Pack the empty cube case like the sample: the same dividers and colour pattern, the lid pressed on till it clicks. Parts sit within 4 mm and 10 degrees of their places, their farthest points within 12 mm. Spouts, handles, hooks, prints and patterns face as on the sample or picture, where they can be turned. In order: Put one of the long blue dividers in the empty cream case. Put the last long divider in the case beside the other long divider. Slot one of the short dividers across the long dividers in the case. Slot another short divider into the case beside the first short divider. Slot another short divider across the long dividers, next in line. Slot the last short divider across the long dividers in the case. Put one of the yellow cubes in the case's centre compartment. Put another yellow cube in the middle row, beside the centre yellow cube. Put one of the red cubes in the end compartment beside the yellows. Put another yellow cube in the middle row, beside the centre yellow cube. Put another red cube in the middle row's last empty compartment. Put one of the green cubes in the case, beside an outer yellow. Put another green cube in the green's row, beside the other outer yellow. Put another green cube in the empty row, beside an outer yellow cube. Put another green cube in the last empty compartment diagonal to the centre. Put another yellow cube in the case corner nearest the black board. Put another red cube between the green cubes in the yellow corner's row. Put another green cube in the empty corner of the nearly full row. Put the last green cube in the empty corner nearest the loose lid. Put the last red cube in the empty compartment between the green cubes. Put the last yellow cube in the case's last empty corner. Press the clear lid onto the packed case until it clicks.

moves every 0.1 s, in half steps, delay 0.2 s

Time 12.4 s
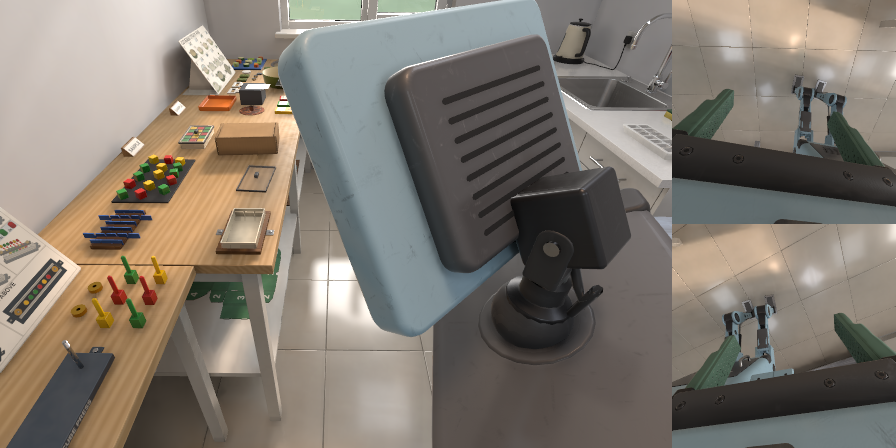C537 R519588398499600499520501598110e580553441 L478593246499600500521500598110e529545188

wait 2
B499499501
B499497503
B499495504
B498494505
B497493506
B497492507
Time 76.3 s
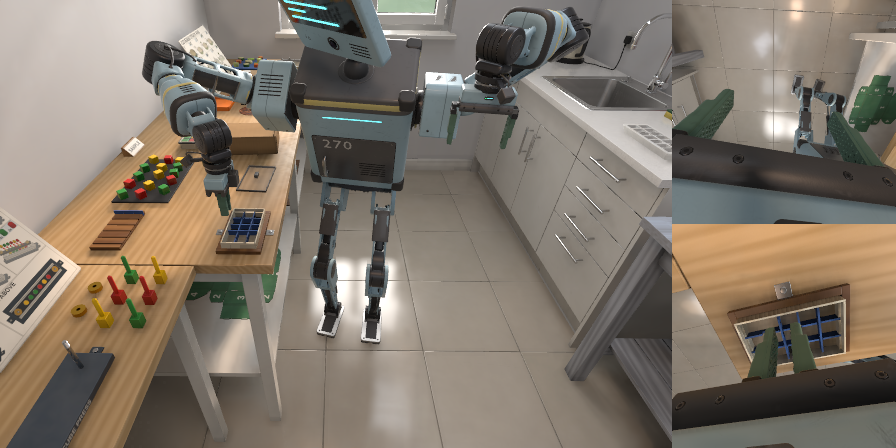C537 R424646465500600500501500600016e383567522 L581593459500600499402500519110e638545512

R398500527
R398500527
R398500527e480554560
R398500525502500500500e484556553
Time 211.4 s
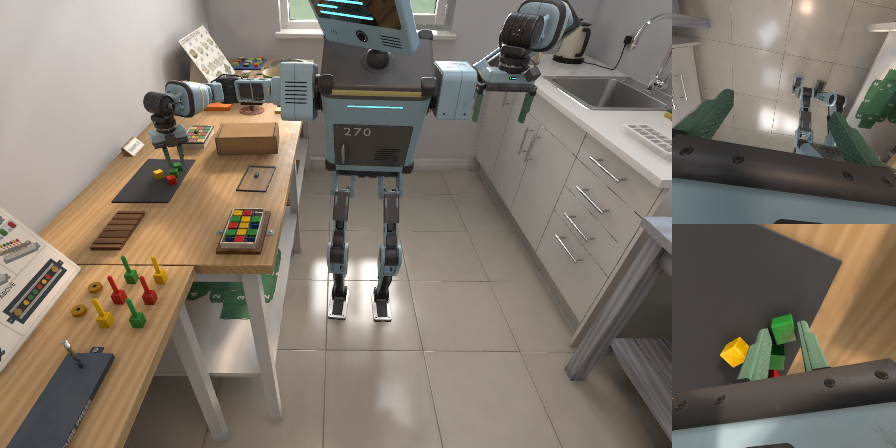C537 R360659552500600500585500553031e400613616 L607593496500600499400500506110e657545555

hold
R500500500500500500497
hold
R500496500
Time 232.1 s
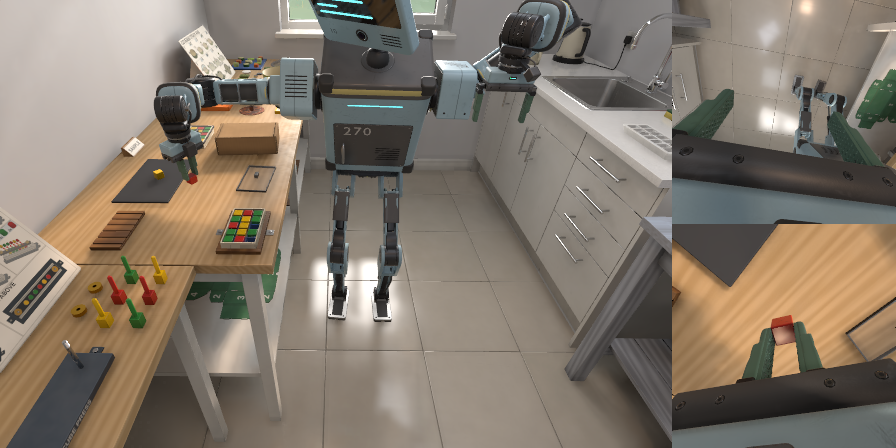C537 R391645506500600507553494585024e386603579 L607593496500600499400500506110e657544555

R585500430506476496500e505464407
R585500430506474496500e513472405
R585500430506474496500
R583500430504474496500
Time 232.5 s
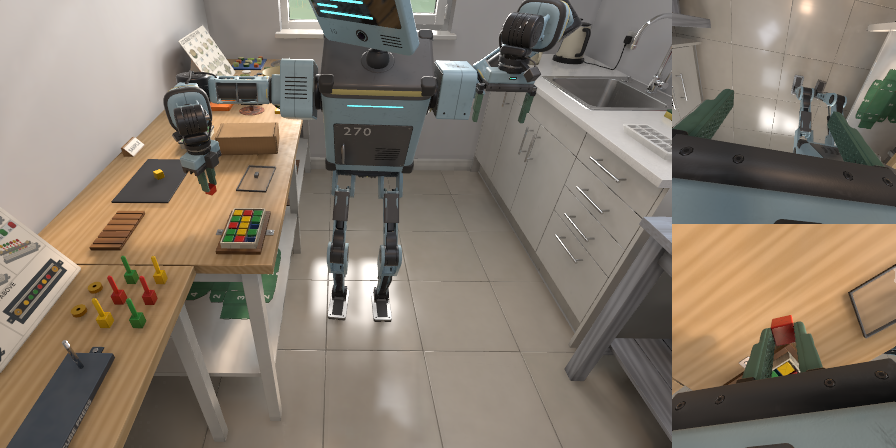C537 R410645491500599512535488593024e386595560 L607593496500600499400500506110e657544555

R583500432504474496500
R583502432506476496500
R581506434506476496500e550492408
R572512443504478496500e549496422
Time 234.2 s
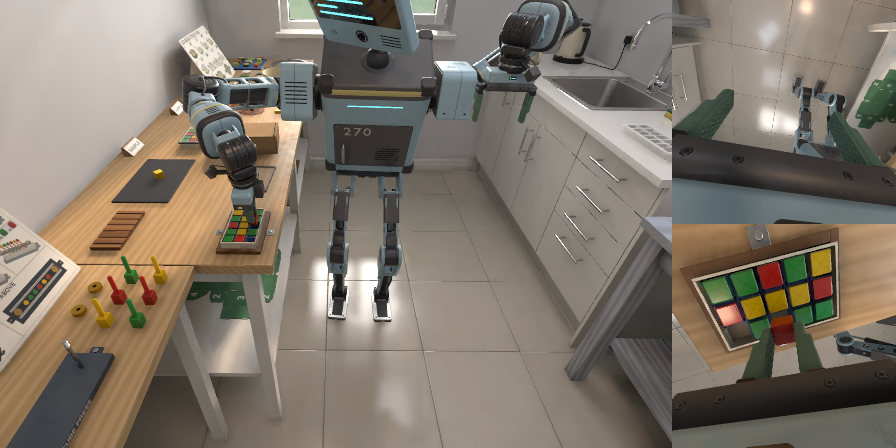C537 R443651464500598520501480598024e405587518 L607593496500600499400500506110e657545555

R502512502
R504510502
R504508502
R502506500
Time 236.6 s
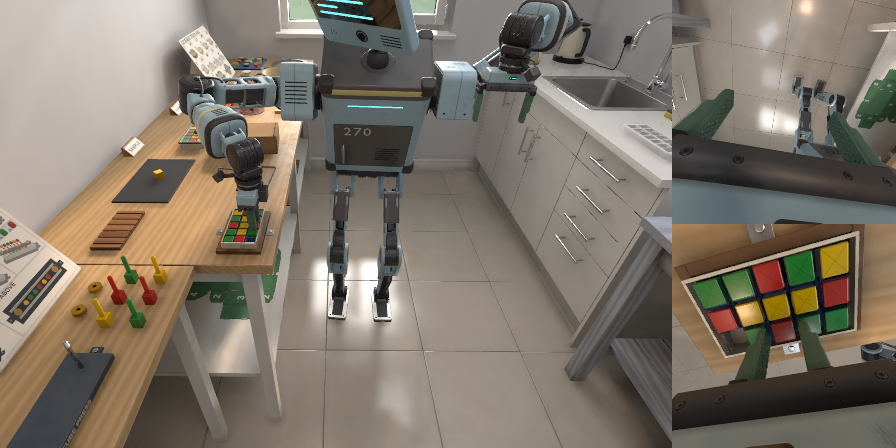C537 R444658465499600501502499600034e400588525 L607593496500600499400500506110e657545555

R475448520500506500500
R451454538500510500500
R430468555500514500500
R420482564500516500500
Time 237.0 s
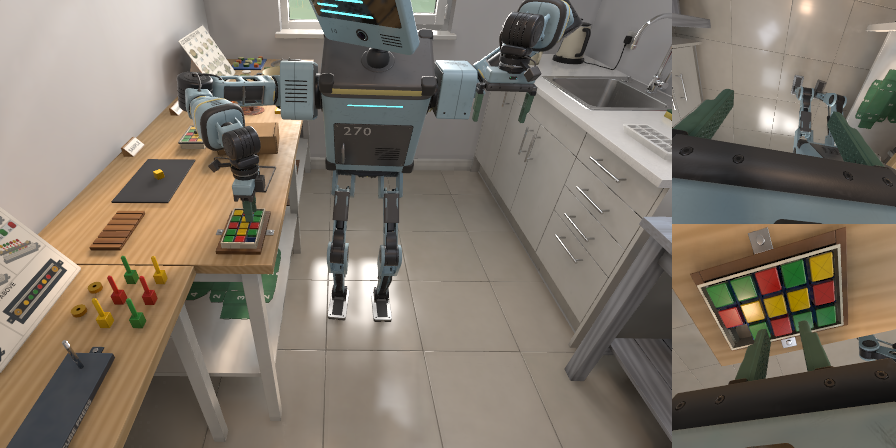C537 R441650467499600501504499600034e398587529 L607593496500600499400500506110e657544555

R418492564500518500500
R418498564500518500500
R416500564500516500500
R418500564502516500500
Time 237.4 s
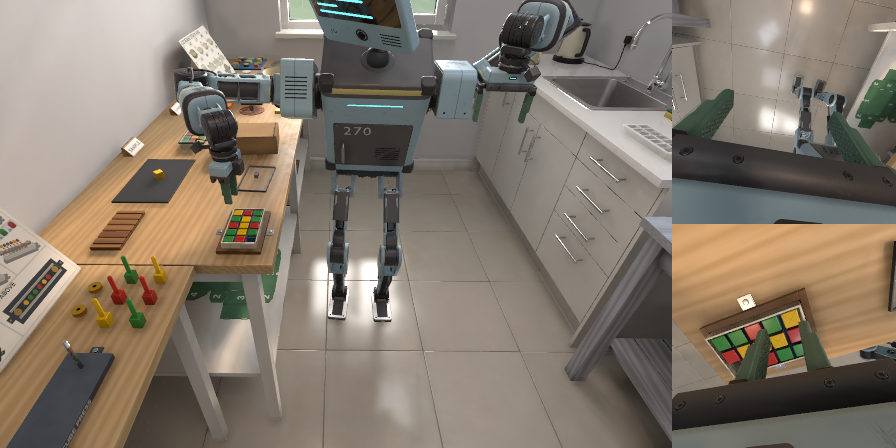C537 R425645480499600501515499599034e389589547 L607593496500600499400500506110e657544555

R418500564502518500500
R418500564500518500500
R417500566500516500500
R417500566500516502500
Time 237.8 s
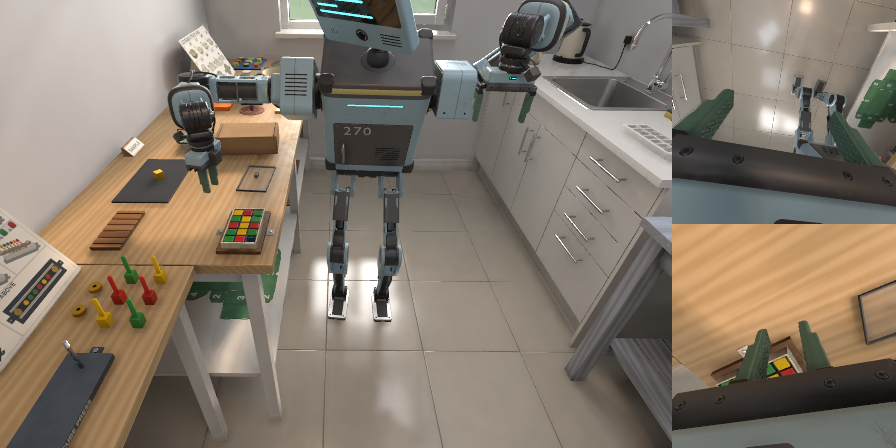C537 R407645494500600501528499596034e385597566 L607593496500600499400500506110e657544555

R418500564500516502500e508534562
R420498562500516500500e510526557
R418500564500518500500e512522551
R419500566500518500500e511520543
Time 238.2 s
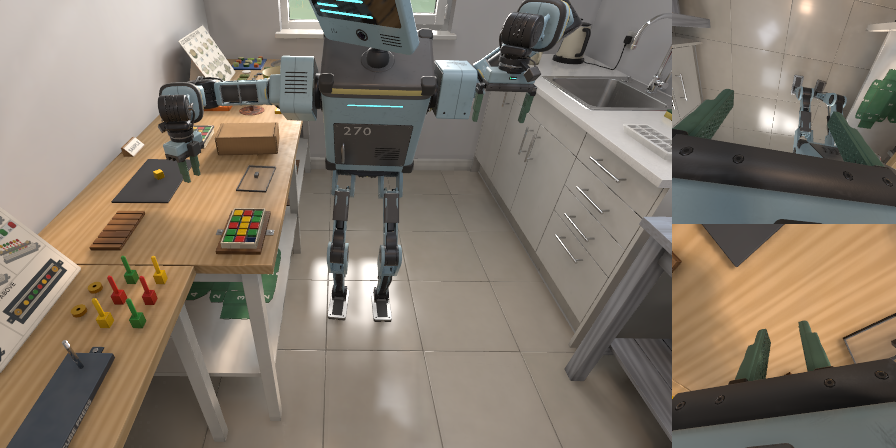C537 R389645508500600500540500592034e386606582 L607593496500600499400500506110e657544555

R418500564500516500500
R418502564502516500500e511504535
R420502562500516500500e510496533
R420508562500518502500e510498529
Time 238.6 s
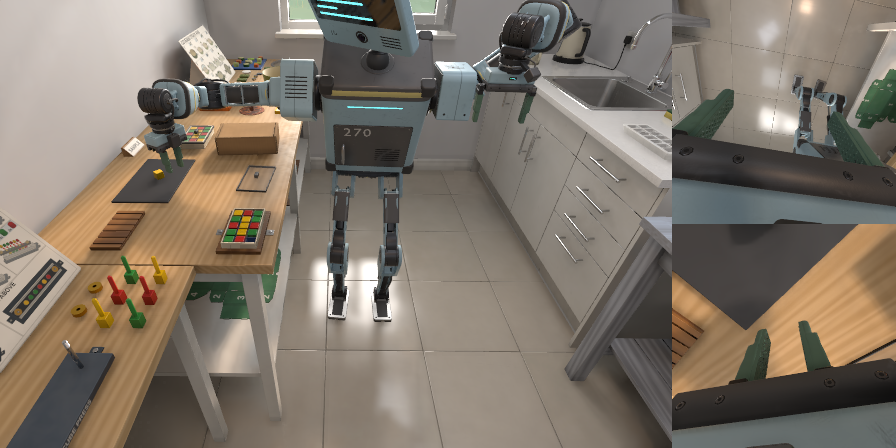C537 R370645522500600500551500586034e389611593 L607594496500600499400500506110e657545555

R428516557500516502500
R443528546500512500500
R462534529500508500500
R483530513
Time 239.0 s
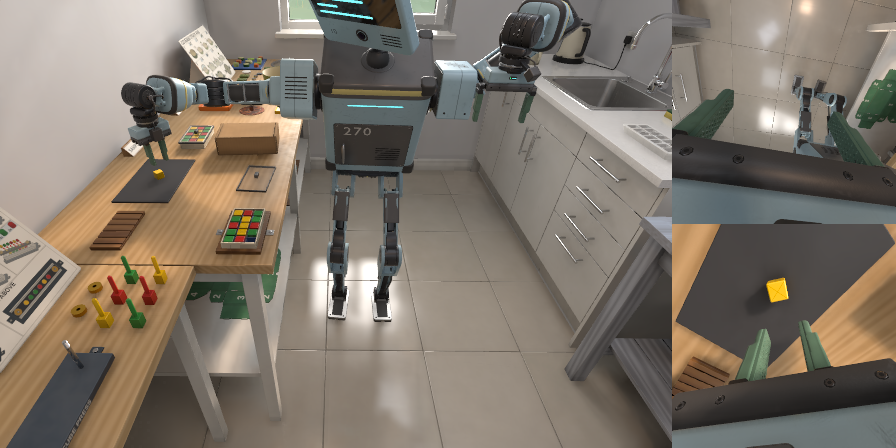C537 R353647535500600500562500579034e391611599 L607593496500600499400500506110e657544555

R496520504
hold
R500502498
R500500498
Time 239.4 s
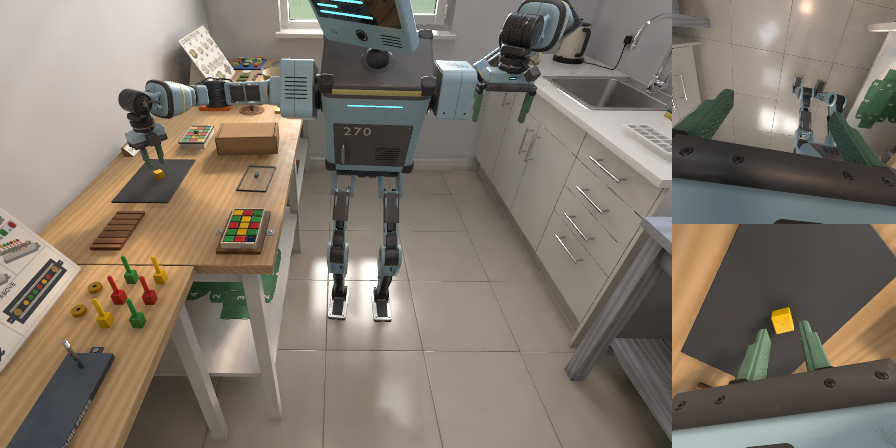C537 R348653539501600500565500576034e391612601 L607593496500600499400500506110e657544555

hold
R500502500
R500512498500498500500
R498520498
R498524500500498500500
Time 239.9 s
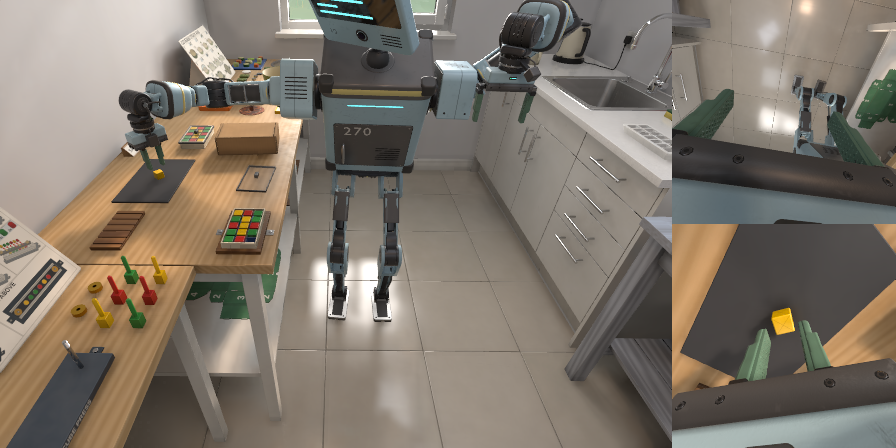C537 R348653539500600500565500576034e391612601 L607593496500600499400500506110e657544555

R500522500500498500497
R500516500
R500508500500500500497
hold
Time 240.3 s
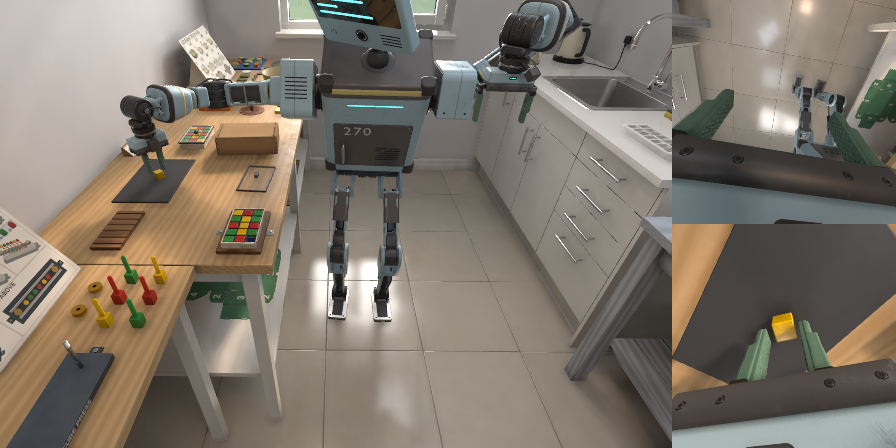C537 R348658539500600500563500577031e392612601 L607593496500600499400500506110e657544555

R500500500500500502497
hold
R500500500500500500497
hold
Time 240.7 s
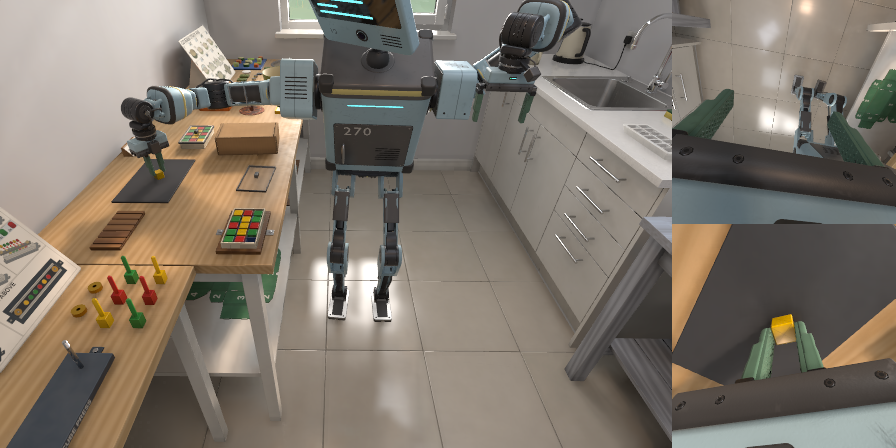C537 R348659539500600500563500577025e392613601 L607593496500600499400500506110e657544555

hold
R500490500
R502476500
R506456496
R513442487500498500500
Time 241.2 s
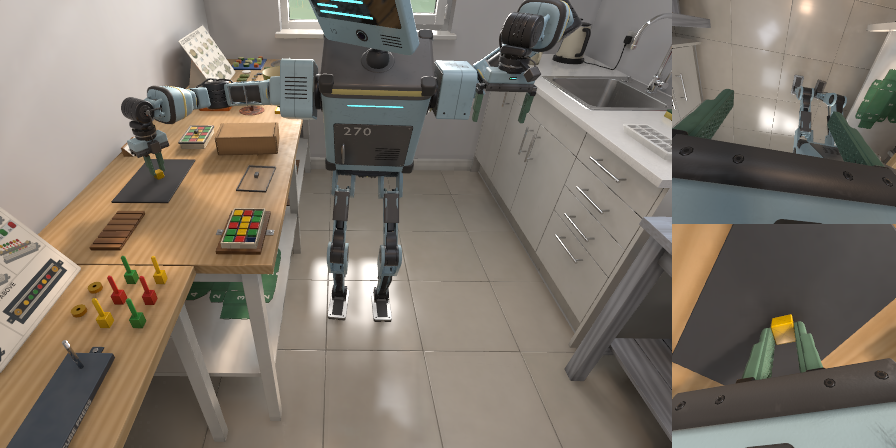C537 R348658539500600500563500577024e392613601 L607593496500600499400500506110e657544555

R537446463498492500500
R562462439496488500500
R575480428496484500500
R579492424496484500500
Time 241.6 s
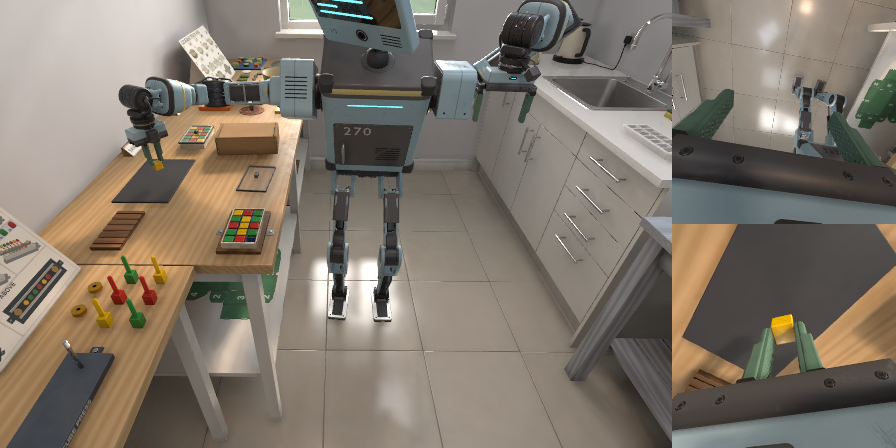C537 R352648535500600499561501579024e391611599 L607593496500600499400500506110e657544555

R579498424496484500500
R581500424494484498500
R581500426494484498500
R581500424494484500500
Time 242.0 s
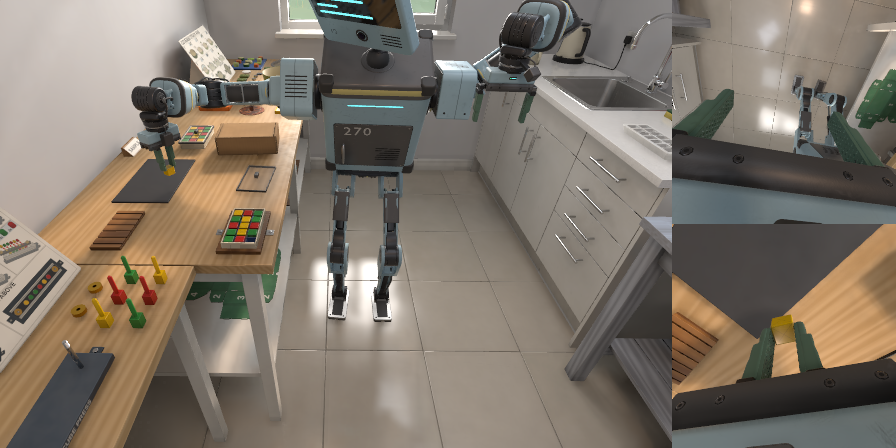C537 R369645519499600496551504586024e388610593 L607593496500600499400500506110e657544555

R581500424494484502500
R581500424494482502500
R579500424494482500500
R579500424494484500500
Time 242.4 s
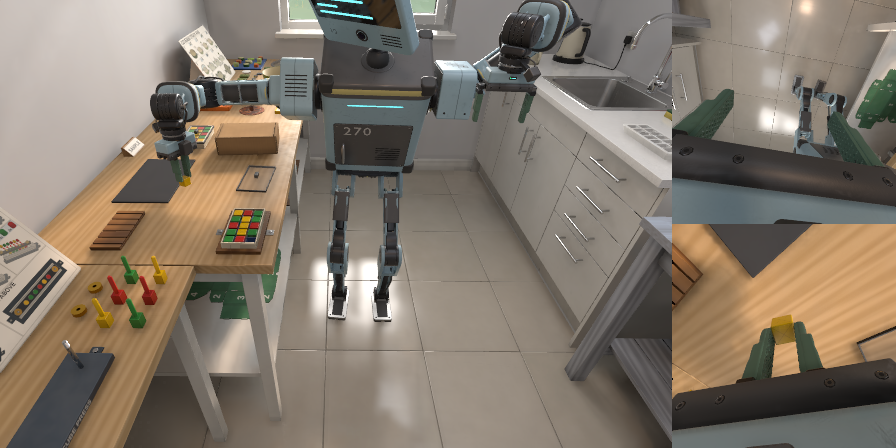C537 R387645503499600492540508591024e386605582 L607593496500600499400500506110e657544555

R581500424494484500500
R581500424496484502500
R581500424496484502500e510470413
R581500424494484502500e516476415
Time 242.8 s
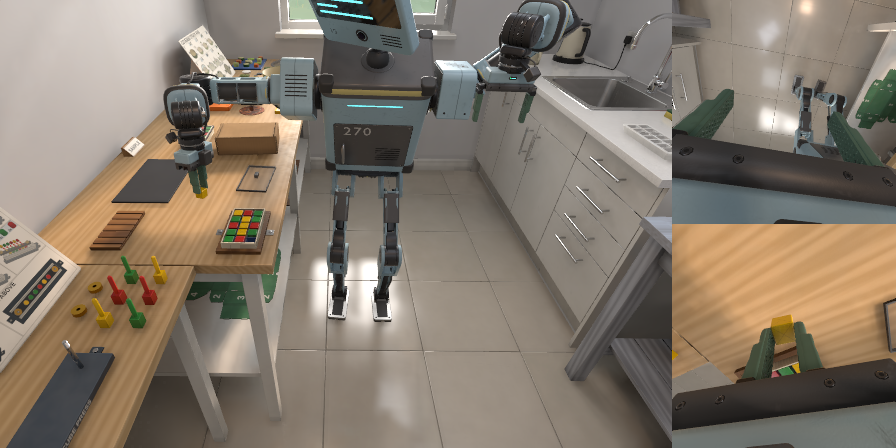C537 R405645487500599488528512595024e385597566 L607593496500600499400500506110e657544555

R581500424494484502500
R581498424492484503500
R581504426494484502500
R577506428494484502500
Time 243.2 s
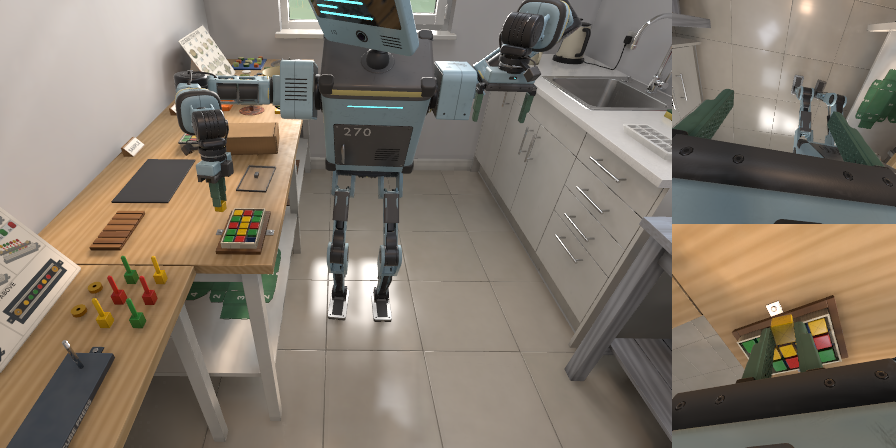C537 R422645470499599485516515598024e389591547 L607593496500600499400500506110e657545555

R568512437494486500500e539494427
R553518452496488500500e530506446
R528522472
R509522489
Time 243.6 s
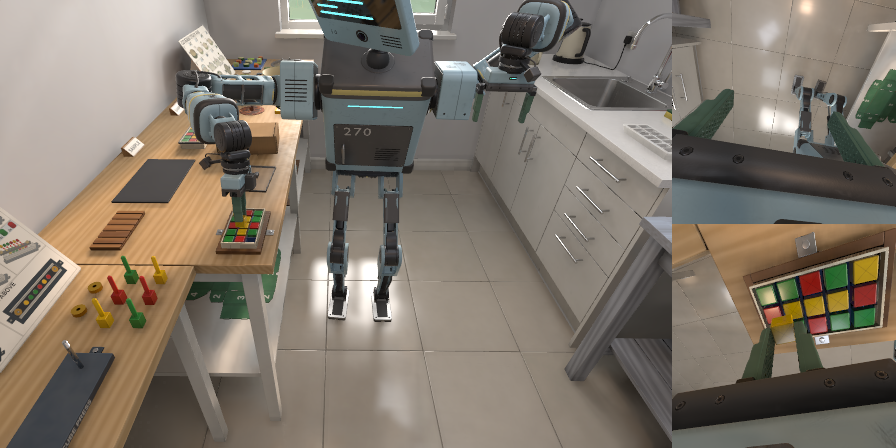C537 R439646455500598481505519598024e398587529 L607593496500600499400500506110e657545555

R500516500
hold
hold
R500498500
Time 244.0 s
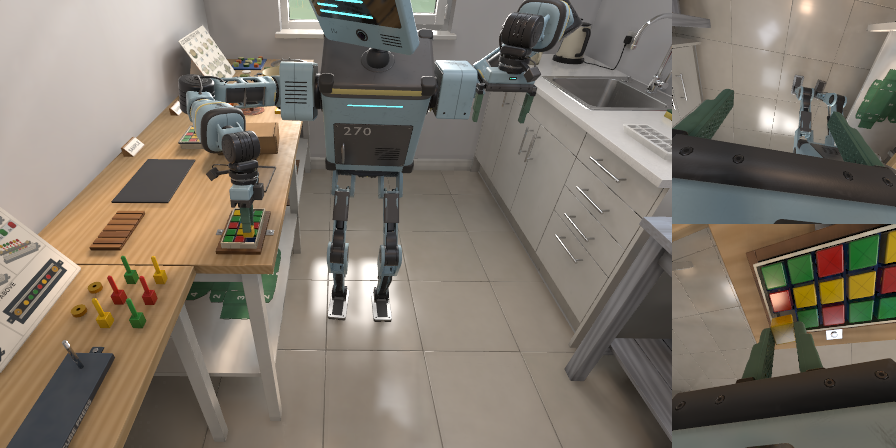C537 R443651451500598481502519598024e400588524 L607593496500600499400500506110e657544555

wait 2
R502506500500498502500
R504512500
R504516500502498502500
R502514498
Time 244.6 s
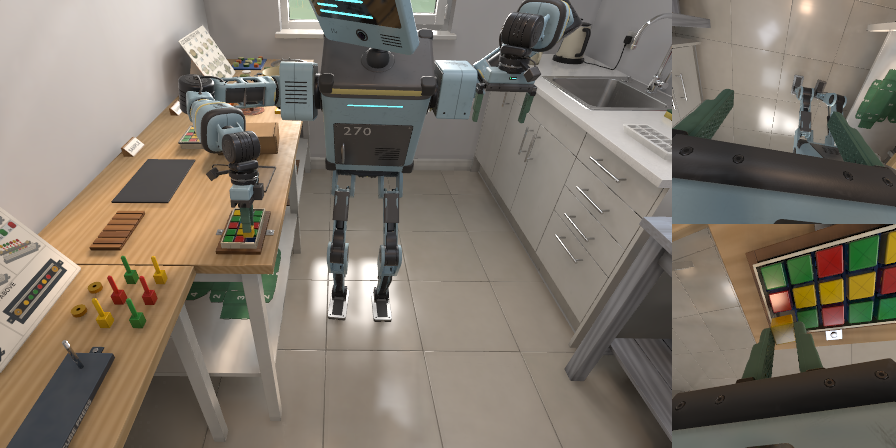C537 R443651451500598480501520598024e400588524 L607593496500600499400500506110e657544555

R502512498
R504510498
R504508498
R502506500
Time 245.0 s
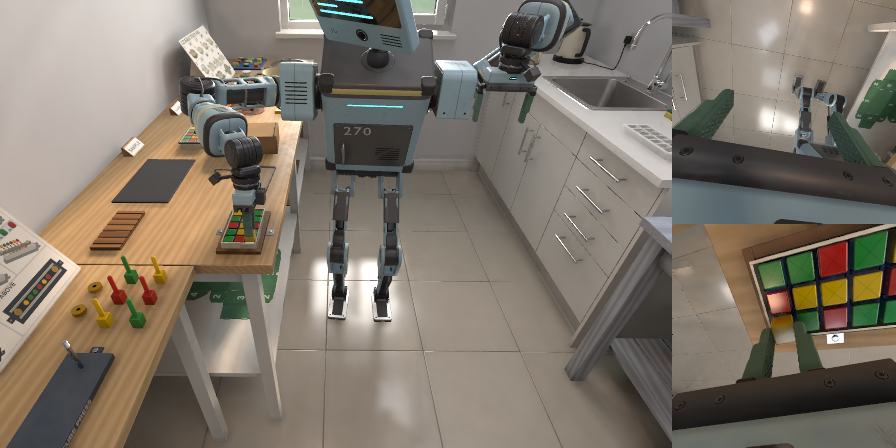C537 R444654451499598481500519598024e401589523 L607593496500600499400500506110e657544555

R500506504
R501506508
R500506504508500499500
R500508498518500499500
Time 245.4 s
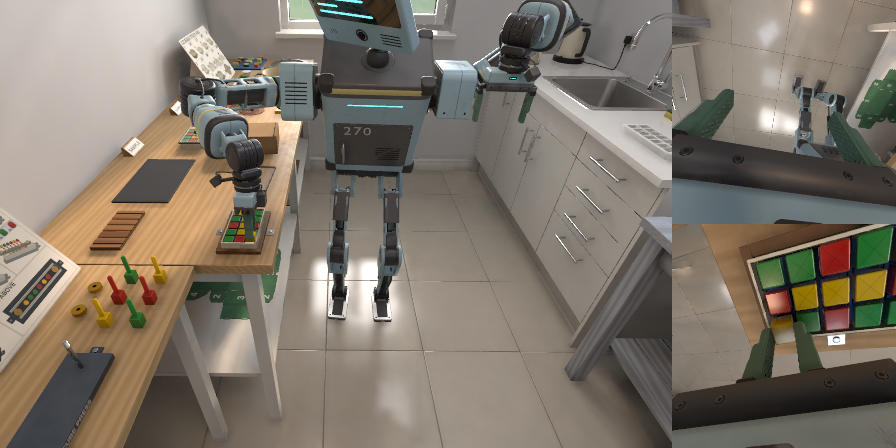C537 R444655451499598481500519598024e401589523 L607593496500600499400500506110e657544555

R500510494526500500500
R499510492528502500500
R500504494518500501500
hold
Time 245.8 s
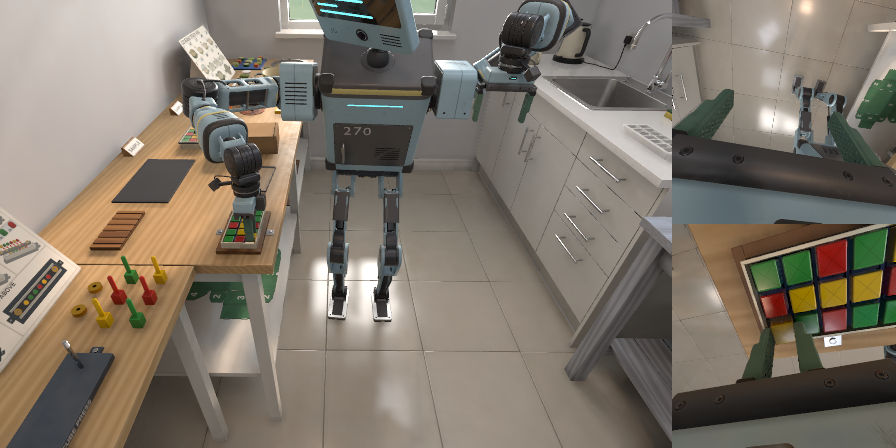C537 R444657451499600493500507600024e405589518 L607593496500600499400500506110e657544555

R498502498500500500500
hold
R500502498500500500510
hold
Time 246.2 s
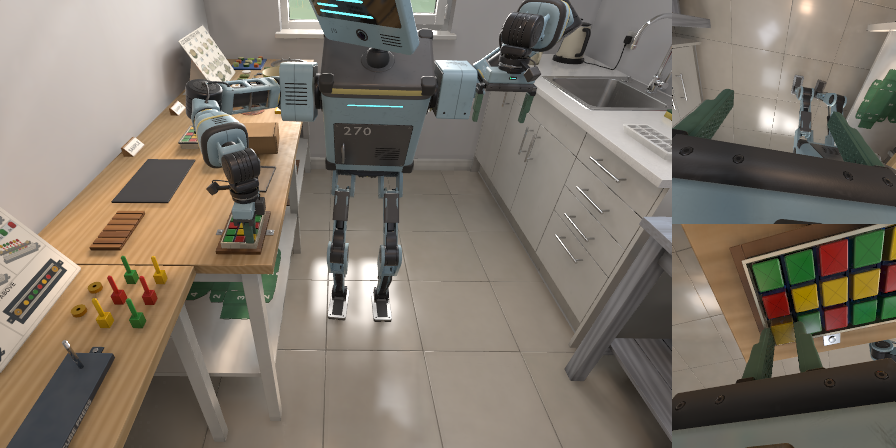C537 R444658450499600501500499600024e408589515 L607593496500600499400500506110e657544555

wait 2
R500502500
R500494500
R500480500
R500456500e496490506
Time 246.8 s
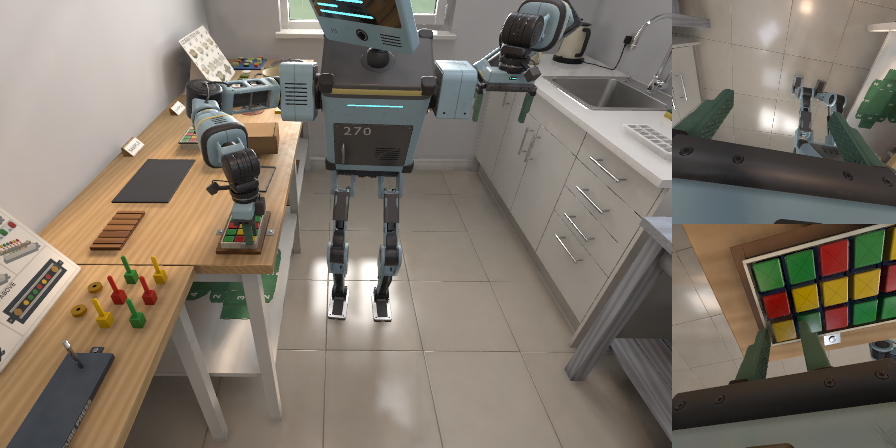C537 R444658450499600501500499600034e408589515 L607593496500600499400500506110e657544555

R500438500
R500432500498502498500
R500434498
R500452500
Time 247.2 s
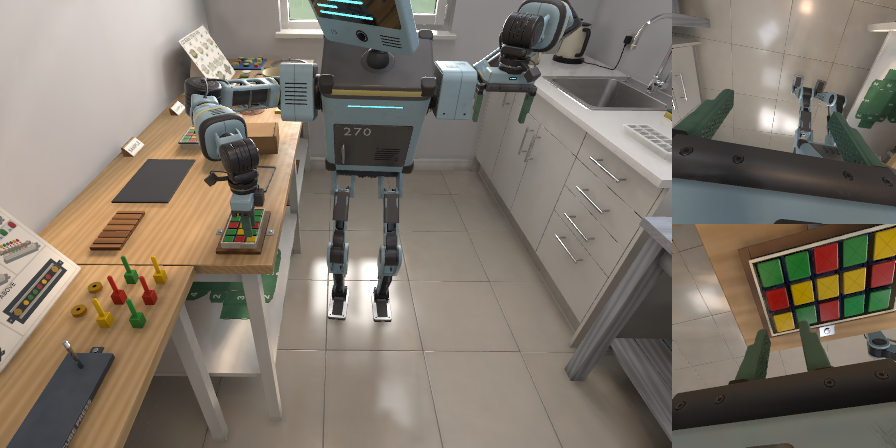C537 R444650450499600501500499600034e407586516 L607593496500600499400500506110e657545555

R500470500
hold
R500498500
R500500500
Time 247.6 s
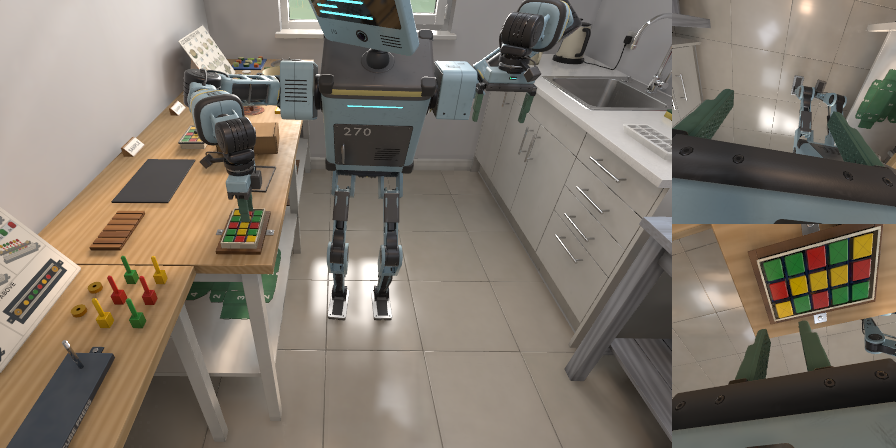C537 R444638450500600500501500600034e408582517 L607593496500600499400500506110e657545555

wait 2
B499503500
B497509500
B494515500
B491521500
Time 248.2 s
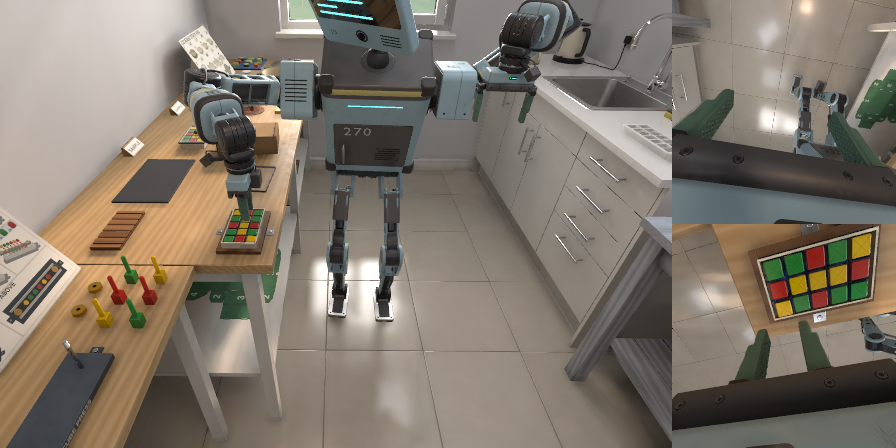C537 R444638450500600500501500600034e408581517 L607593496500600499400500506110e657545555

B489526500
B487530500
B486533500
B486534500
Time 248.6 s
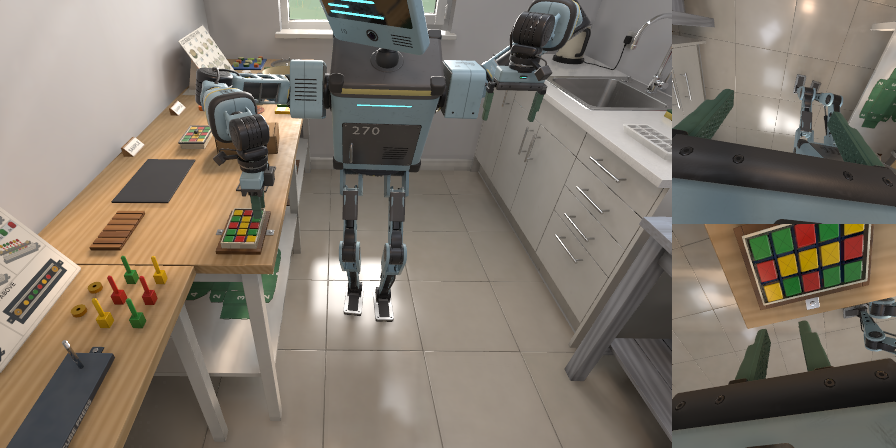C537 R453638453500600500501500600034e417581520 L616593499500600499400500506110e666545558

B486535500
B486534500
B487531500
B488528500
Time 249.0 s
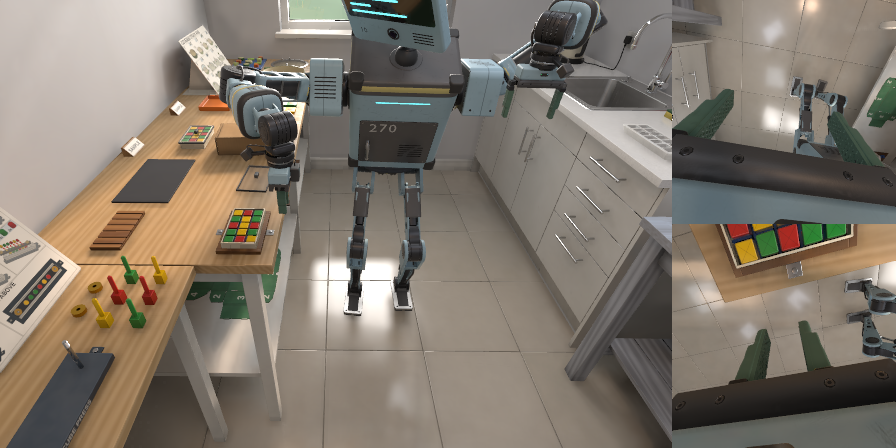C537 R468638459500600500501500600034e432581525 L632593504500600499400500506110e681545564

B490524500
B492519500
B495513500
B497507500
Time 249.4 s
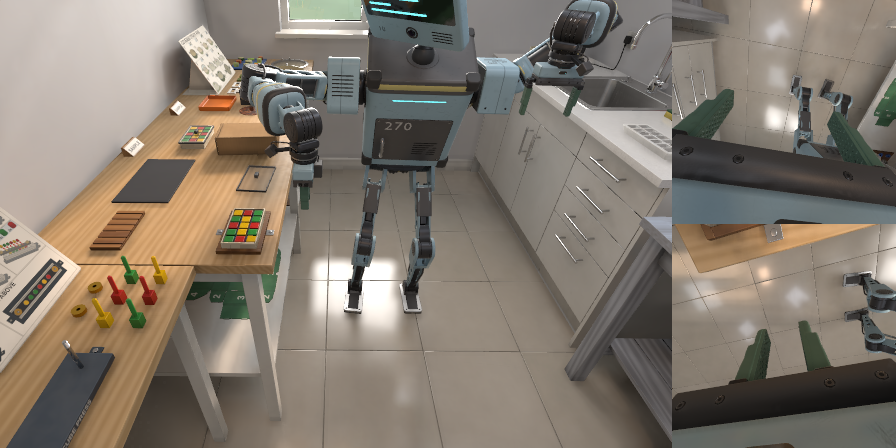C537 R481638463500600500501500600034e445581530 L645593509500600499400500506110e694545568

hold
hold
hold
hold
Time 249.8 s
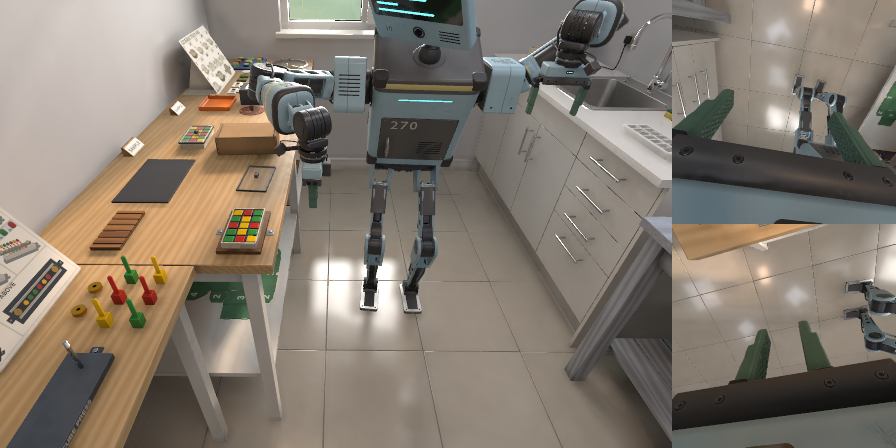C537 R485638465500600500501500600034e449581531 L649593510500600499400500506110e698545570

hold
hold
hold
R496500506500504500500
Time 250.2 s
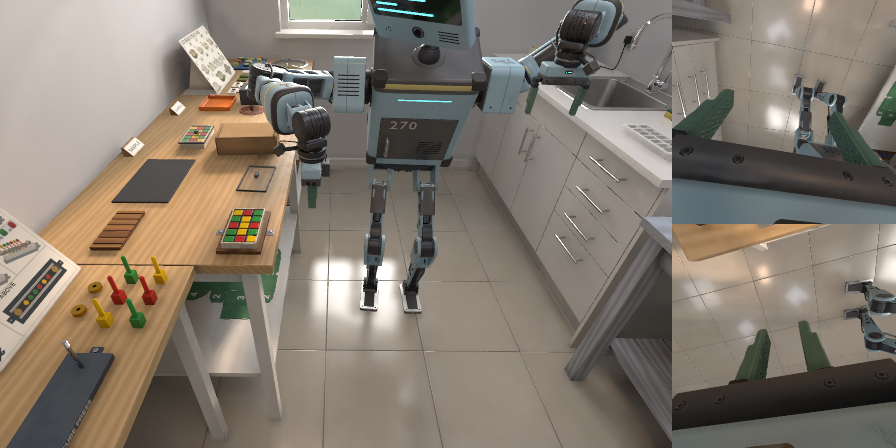C537 R485638464500600500501500600034e449581531 L648593510500600499400500506110e698545569

R491502513500508500500
R482502525500516500500
R475502538500522500500
R465504549500528500500
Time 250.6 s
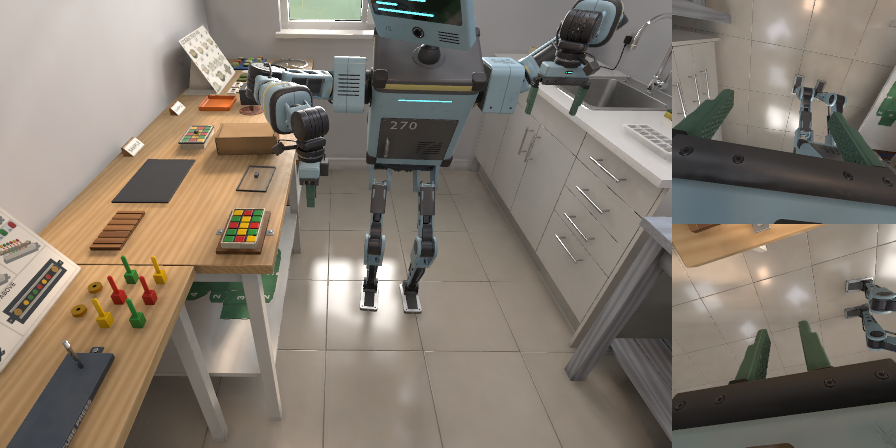C537 R484638467500600500505500600034e448581532 L648593510500600499400500506110e698545570

R460506557500534500500
R458504561500538500500
R458504561500538500497e462518563
R458506561500536500500e465524565
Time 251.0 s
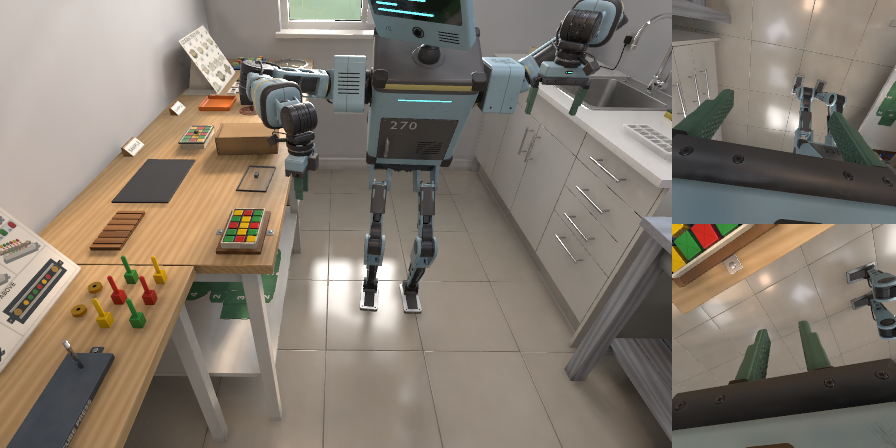C537 R476639478500600500528500596034e440582542 L648593510500600499400500506110e698545570

R458506561500536500500e469522566
R458504561500538502500e473522566
R458504561500538502500e477526566
R458506561500536500500
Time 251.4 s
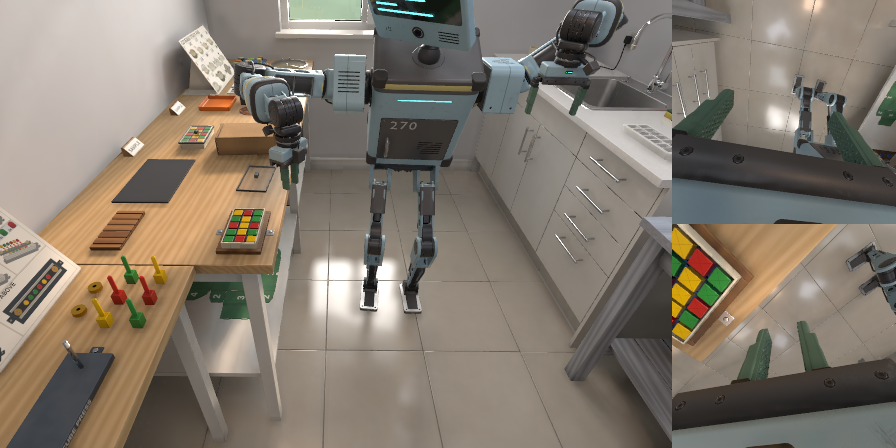C537 R467640491500600499554500584031e432587557 L648593510500600499400500506110e698545570

R458506561502536500500
R456506561502538500500
R458506561500538500500
R458504563500536500500
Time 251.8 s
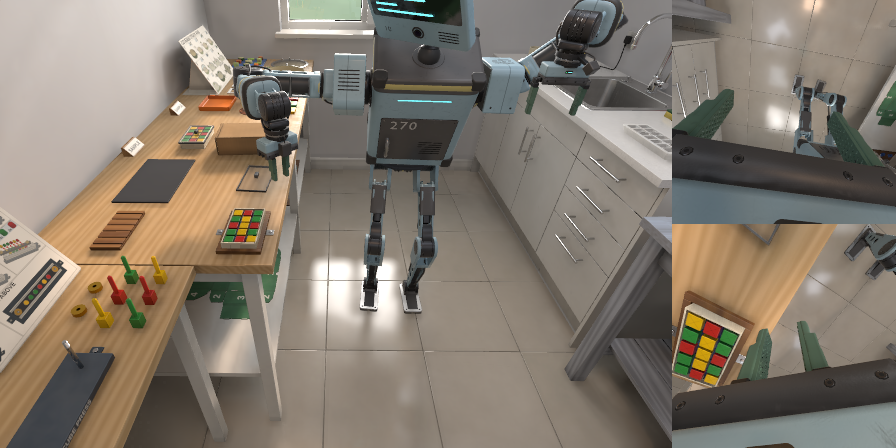C537 R458642504500600500576500566031e427593572 L648593510500600499400500506110e698545570

R458504563500536500500
R458506561500538500500
R458506561502536500500e507534566
R458506561502536500500
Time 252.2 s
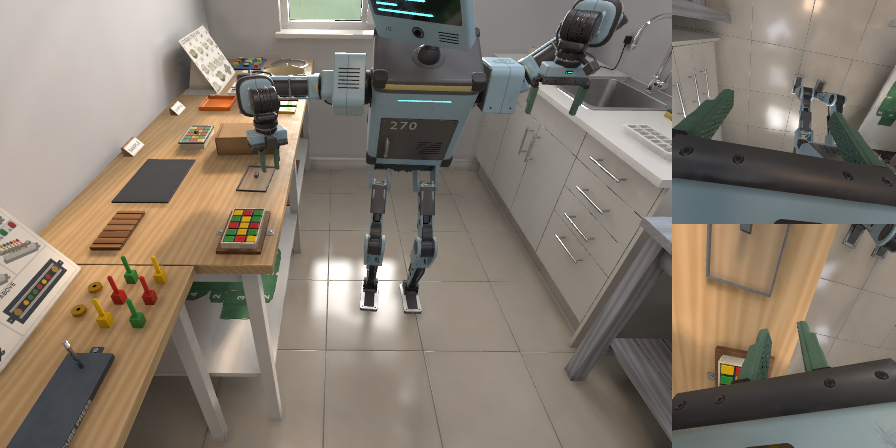C537 R448643518500600499591500542031e426602588 L648593510500600499400500506110e698545570

R458510561502536502500
R458514561500536502500
R462520559500536500497e521526563
R467532548500530500500e518502559
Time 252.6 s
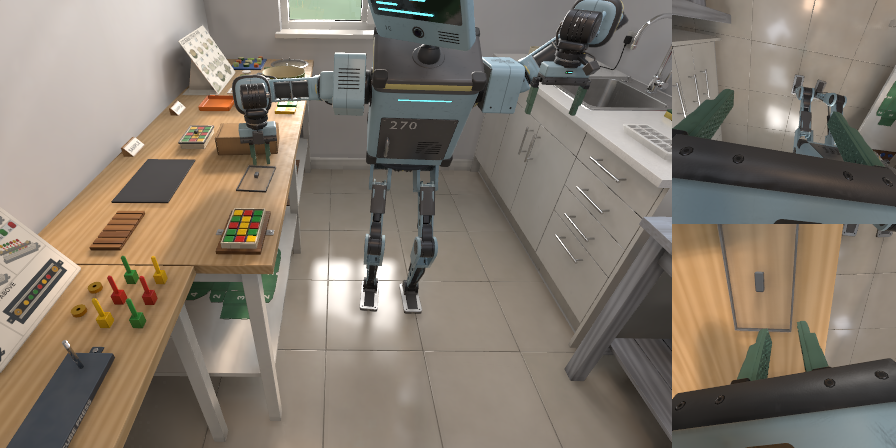C537 R439645531500600500599500515031e428610602 L648593510500600499400500506110e698545570

R475540538500522500500e518498549
R485534521500512500500e512504529
R494526506e505500512
R498516502
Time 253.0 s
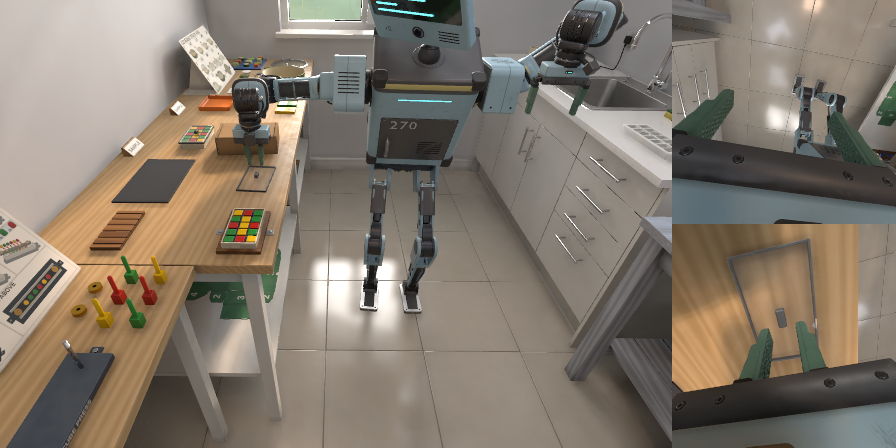C537 R433651541500600499600500494028e433613615 L648593510500600499400500506110e698545570

R500504500
hold
hold
R500508496500502502500
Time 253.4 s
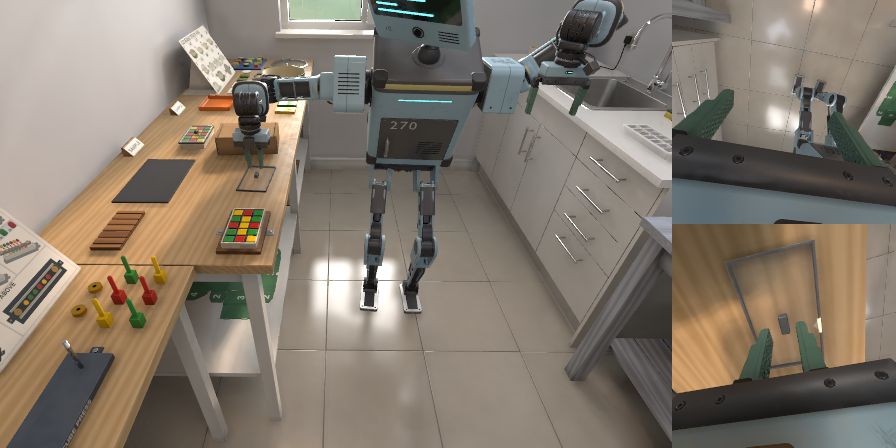C537 R432654541500600499600500494028e433613617 L648593510500600499400500506110e698545570

R500516496502504502500
R500528498
R498538498500502500500
R498534500
R500522500
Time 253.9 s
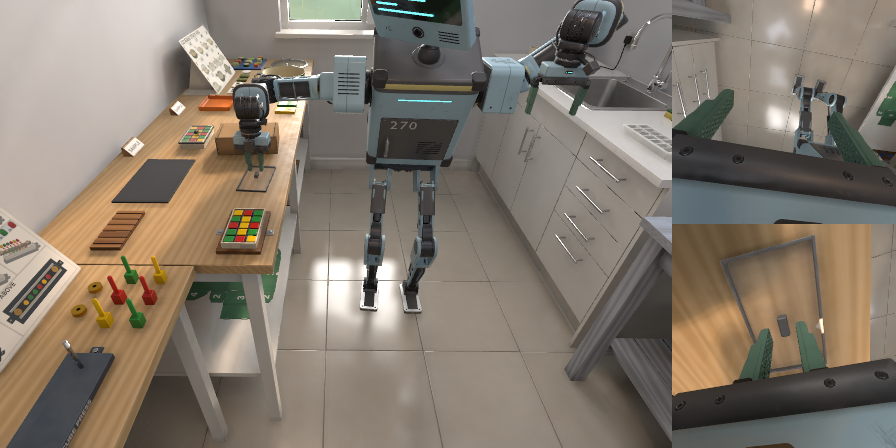C537 R432658541500600500600500492028e433613616 L648593510500600499400500506110e698545570

hold
R500502500
R500500500500500500472
hold
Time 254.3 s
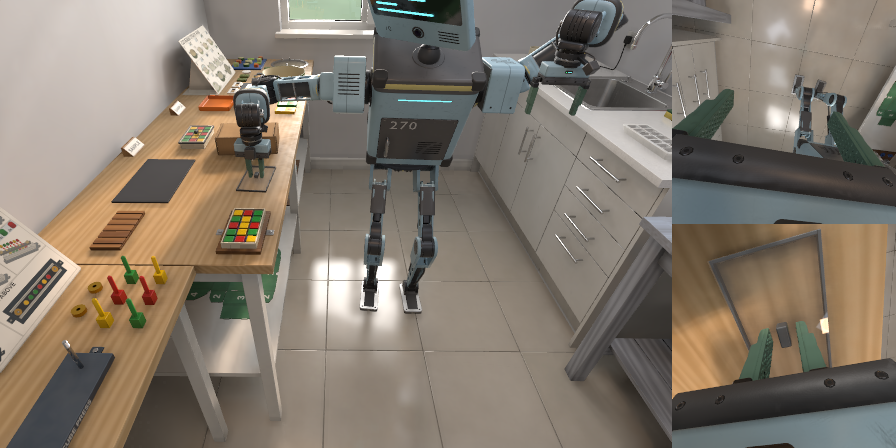C537 R432663541500600500600500492028e433613617 L648593510500600499400500506110e698545570

hold
hold
hold
hold
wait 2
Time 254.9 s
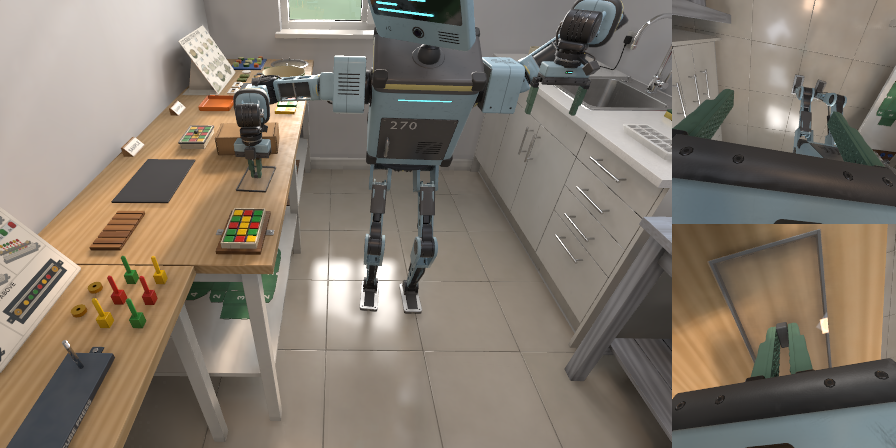C537 R432663541500600500600500492011e433613617 L648593510500600499400500506110e698545570

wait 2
R500490500
R500476500
R500456498
R501438492
R503434462500500498500
